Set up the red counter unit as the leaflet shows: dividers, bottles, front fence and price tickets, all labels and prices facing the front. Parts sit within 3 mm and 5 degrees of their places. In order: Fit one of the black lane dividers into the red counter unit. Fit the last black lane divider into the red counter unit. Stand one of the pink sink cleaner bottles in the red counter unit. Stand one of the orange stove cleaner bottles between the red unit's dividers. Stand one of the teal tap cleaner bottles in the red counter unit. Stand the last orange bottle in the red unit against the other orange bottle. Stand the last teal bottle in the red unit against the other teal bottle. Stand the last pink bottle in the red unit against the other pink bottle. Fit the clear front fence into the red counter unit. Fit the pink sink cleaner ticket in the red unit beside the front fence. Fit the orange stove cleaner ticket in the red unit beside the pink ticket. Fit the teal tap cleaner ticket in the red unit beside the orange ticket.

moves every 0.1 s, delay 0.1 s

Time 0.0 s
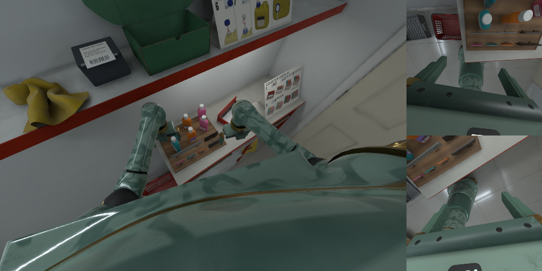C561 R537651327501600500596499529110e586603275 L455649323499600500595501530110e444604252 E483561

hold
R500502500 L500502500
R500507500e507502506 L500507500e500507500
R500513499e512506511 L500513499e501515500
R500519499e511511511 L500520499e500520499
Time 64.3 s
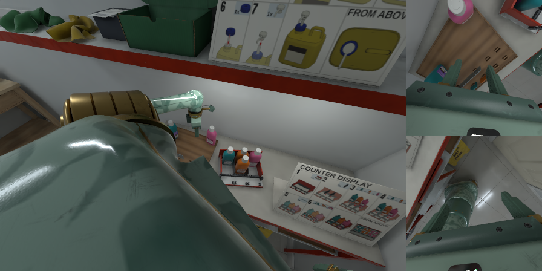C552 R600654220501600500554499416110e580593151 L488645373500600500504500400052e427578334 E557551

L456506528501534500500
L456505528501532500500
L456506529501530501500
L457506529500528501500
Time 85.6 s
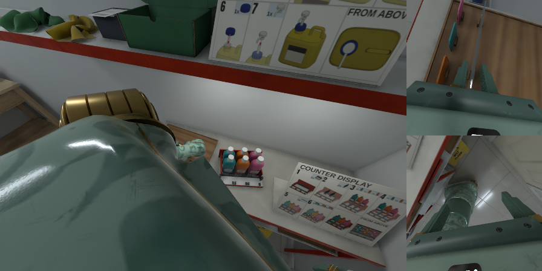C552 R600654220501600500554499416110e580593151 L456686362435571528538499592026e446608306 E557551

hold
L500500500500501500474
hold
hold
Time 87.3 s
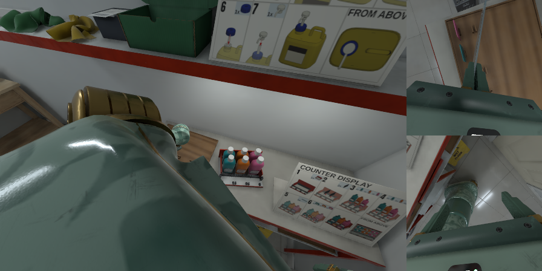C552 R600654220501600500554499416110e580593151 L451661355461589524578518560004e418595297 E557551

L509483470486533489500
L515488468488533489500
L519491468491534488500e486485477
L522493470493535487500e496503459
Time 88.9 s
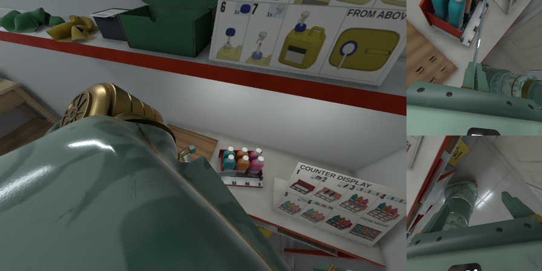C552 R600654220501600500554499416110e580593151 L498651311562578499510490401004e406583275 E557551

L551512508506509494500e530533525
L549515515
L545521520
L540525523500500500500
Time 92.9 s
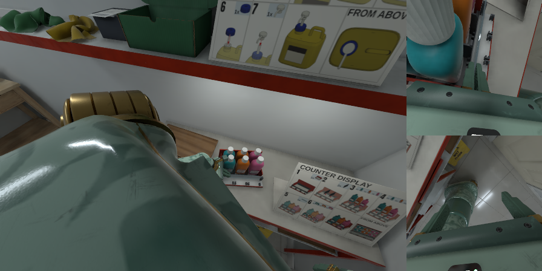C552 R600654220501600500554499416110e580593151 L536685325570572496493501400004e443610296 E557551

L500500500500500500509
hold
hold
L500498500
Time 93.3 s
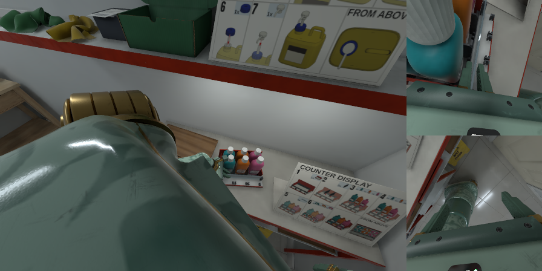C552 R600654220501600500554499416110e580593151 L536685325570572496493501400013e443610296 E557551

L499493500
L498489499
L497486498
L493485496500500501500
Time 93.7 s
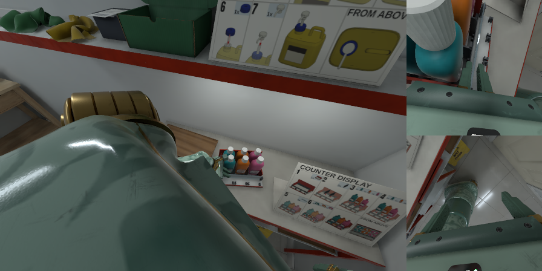C552 R600654220501600500554499416110e580593151 L536681325570572496493501400013e441609296 E557551

L483484492501501502500
L472483488502501504500
L462482487502502505500e466484487
L454482489502502506500e462478489
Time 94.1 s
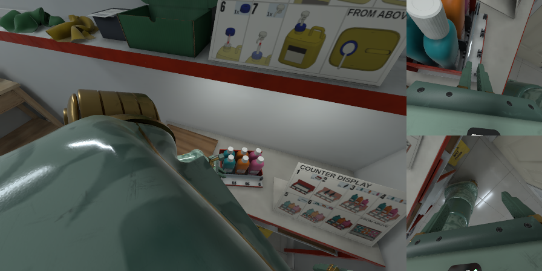C552 R600654220501600500554499416110e580593151 L526674321566575497492503400013e432606293 E557551

L450484493502502507500e462473494
L449487497502503508500e464471498
L448490501502503509500
L447493505503503509514
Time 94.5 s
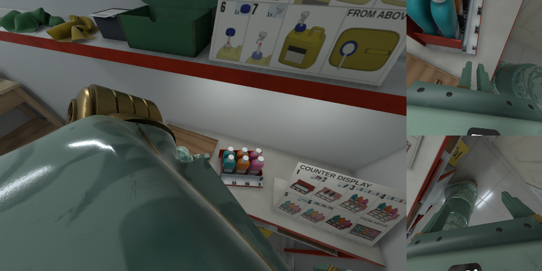C552 R600654220501600500554499416110e580593151 L505667318557582497488505401013e416595289 E557551

L446495508503504509500
L446496510502504510500e476466509
L447497512502504510500e481468508
L447499514503504510500
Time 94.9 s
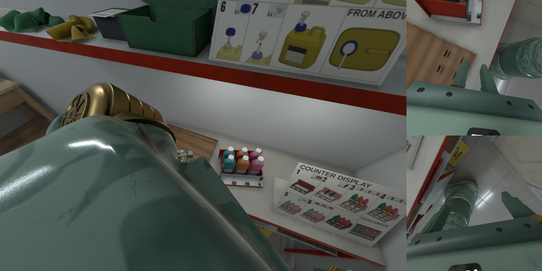C552 R600654220501600500554499416110e580593151 L478665323543590498481507402027e402576293 E557551

L448500517503504511500e487473507
L449501519502504511500e492485496
L450503521502504510500e496497486
L451505522502504510500e500506482
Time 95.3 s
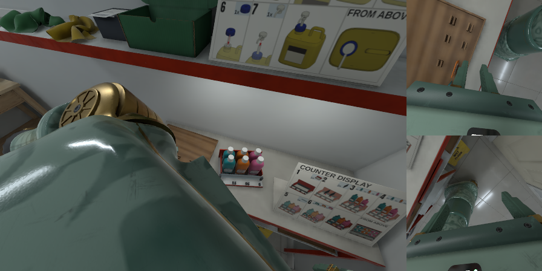C552 R600654220501600500554499416110e580593151 L458665330530595498474507404027e398569294 E557551

L453506525502504510500e504513484
L455508528501503510500e508519488
L456510530501503510500e512524493
L458512531501504509500e515525500
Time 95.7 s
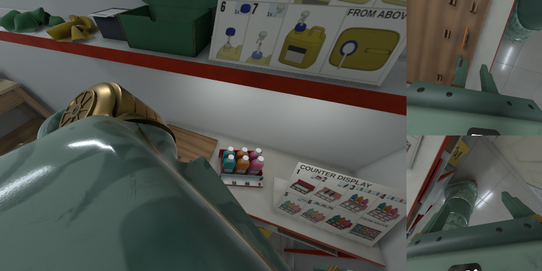C552 R600654220501600500554499416110e580593151 L438668342516599499468505405027e399573288 E557551

L461515532501503508500e513518513
L464517532501503507500e511512524
L469519532501503507500e513512527
L476520527501502506500
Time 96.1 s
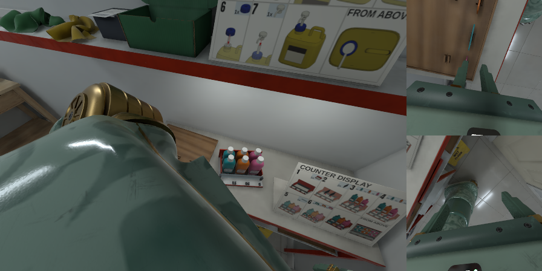C552 R600654220501600500554499416110e580593151 L421674356505600500463502407027e405581293 E557551

L486517517501501504500
L494513508
L498507502
L500502500500500501500
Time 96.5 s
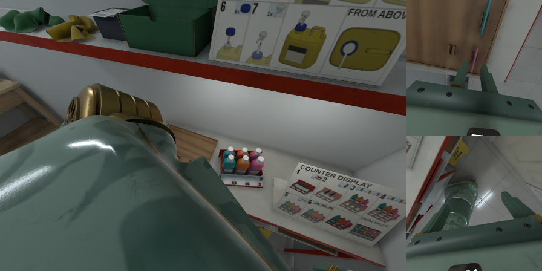C552 R600654220501600500554499416110e580593151 L415681362501600501461501408027e410585301 E557551

hold
hold
L502506500500500501500
L503512500
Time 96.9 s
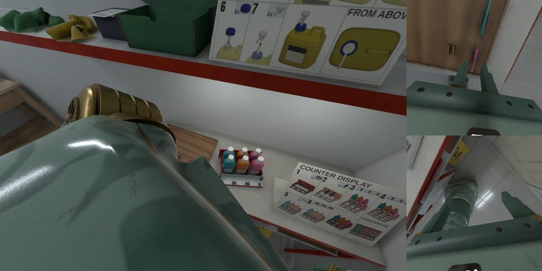C552 R600654220501600500554499416110e580593151 L415681362500600500461500408027e410585302 E557551

L502515500501500501500
L501514500
L500508500
hold
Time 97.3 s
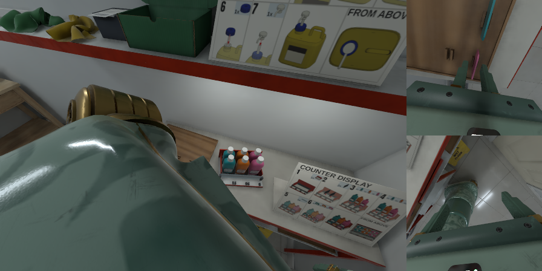C552 R600654220501600500554499416110e580593151 L416687362499600501461501408027e414589303 E557551

hold
L500500500500500500474
hold
L500500500
hold
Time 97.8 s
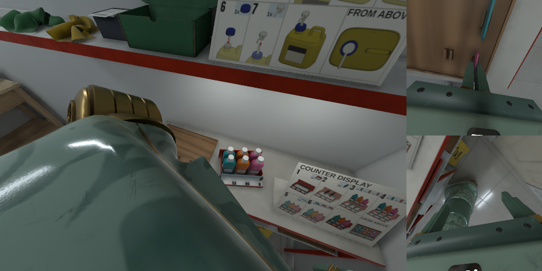C552 R600654220501600500554499416110e580593151 L416687362499600501461501408002e414589303 E557551

L500499500
L500493500
L501485500
L505475499
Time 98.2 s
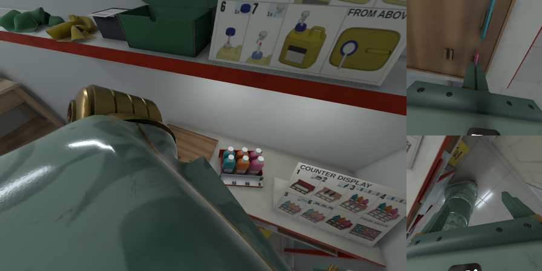C552 R600654220501600500554499416110e580593151 L416686362499600501461501408002e413588303 E557551

L512468498
L525467496500499500500
L538469494e491490496
L547474491499498499500e497496499
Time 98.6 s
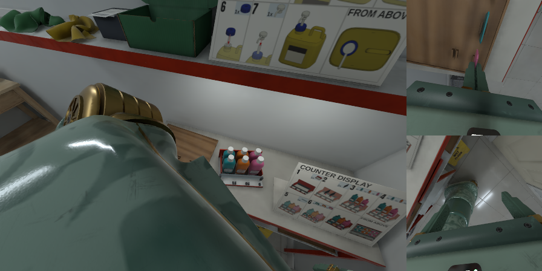C552 R600654220501600500554499416110e580593151 L422674362498600502462501408002e407582300 E557551

L550480489499497499500
L551484488500497500500
L552487486500497500500
L552489484500497499500
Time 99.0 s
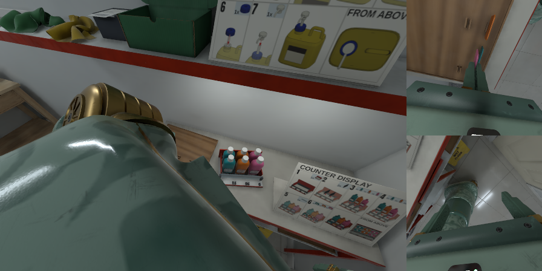C552 R600654220501600500554499416110e580593151 L443664357498600502465501406002e406581300 E557551

L552490483500497499500e513512509
L551492482500497499500e516515510
L551493481500497499500e519517511
L551494480500497500500e523519511
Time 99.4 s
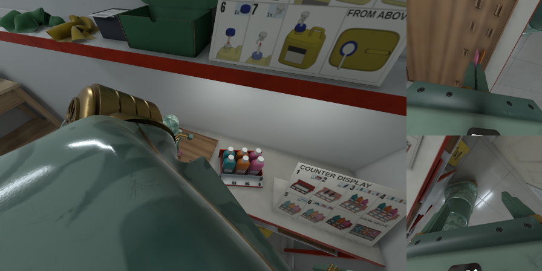C552 R600654220501600500554499416110e580593151 L466660349499600503470502405002e411586305 E557551

L551495479499496500500e527521510
L551496479499496499500e530523508
L551497479500496499500e534524505
L550499479500496499500e538525502
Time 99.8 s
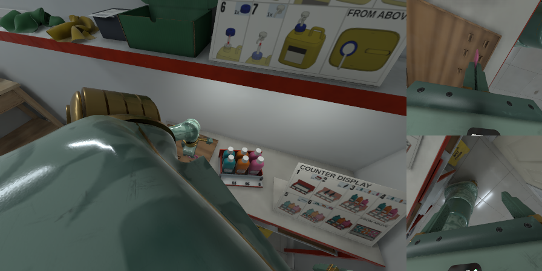C552 R600654220501600500554499416110e580593151 L488658340499600502475502403002e423595309 E557551

L550500479500497499500e542524498
L551501480500497500500e545523495
L551502481500496500500e547520493
L551504481501496499500e548517491
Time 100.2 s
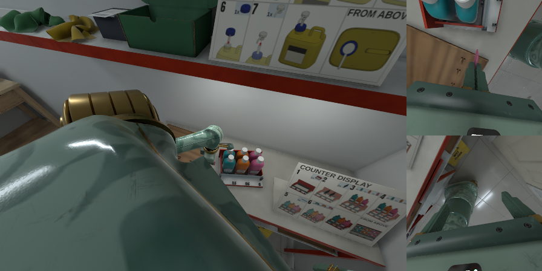C552 R600654220501600500554499416110e580593151 L510658331499600503480502402002e442606308 E557551

L551505481501497499500
L551506483500497499500
L552508484500497499500
L551510485500497499500
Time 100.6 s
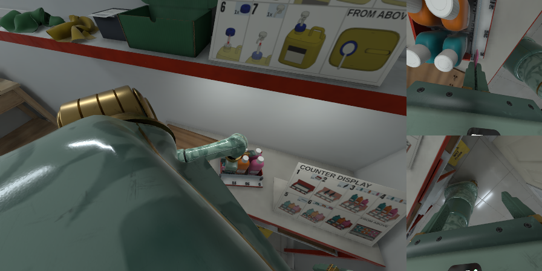C552 R600654220501600500554499416110e580593151 L533661324499600503486503401002e463612305 E557551

L550512485500497499500
L549515486501497499500
L548519488501498499500
L542525490500498499500
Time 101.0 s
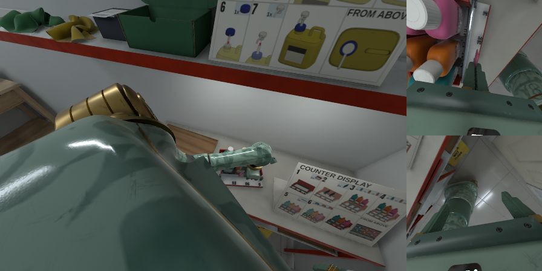C552 R600654220501600500554499416110e580593151 L555667317499600504491504401002e485611302 E557551

L534528492
L520524495500499499500
L508517498
L501509500
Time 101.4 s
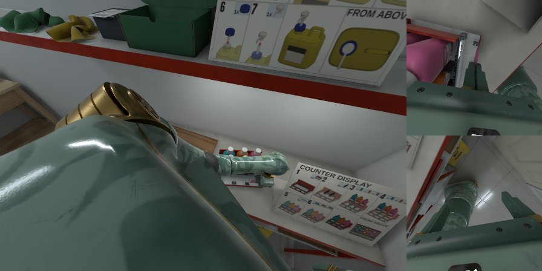C552 R600654220501600500554499416110e580593151 L570677314498600504493504400002e501605301 E557551

hold
hold
L499501500
hold
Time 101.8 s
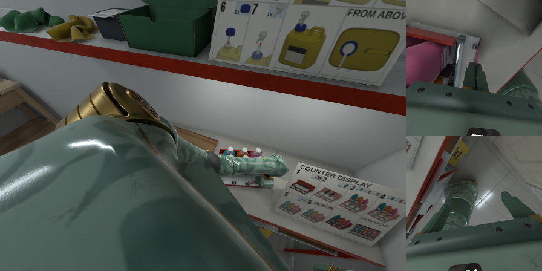C552 R600654220501600500554499416110e580593151 L571680314499600504493504400002e503605301 E557551

hold
L499501501500499500500
L499503502
L499504503501499500500
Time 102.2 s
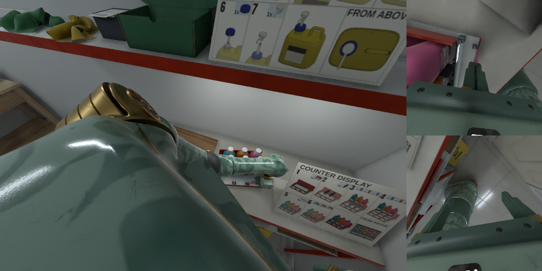C552 R600654220501600500554499416110e580593151 L571680314499600504494504400002e503605301 E557551

L499504503
L500504502
L500505501
L500505500
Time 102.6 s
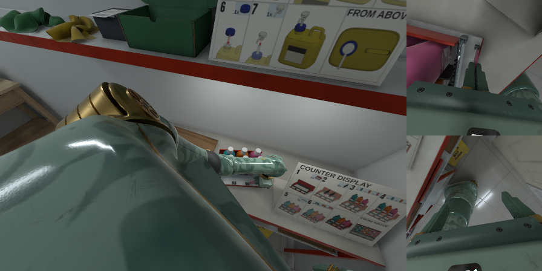C552 R600654220501600500554499416110e580593151 L570682315499600505494505400002e503604302 E557551

L500505500
L499505500
L499506500
L500506500
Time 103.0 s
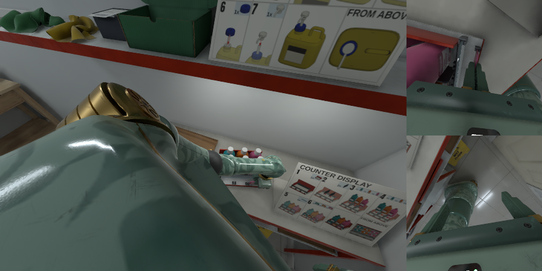C552 R600654220501600500554499416110e580593151 L570685315499600505494505400002e504604301 E557551

L500505500
L500504500
L500500500
hold
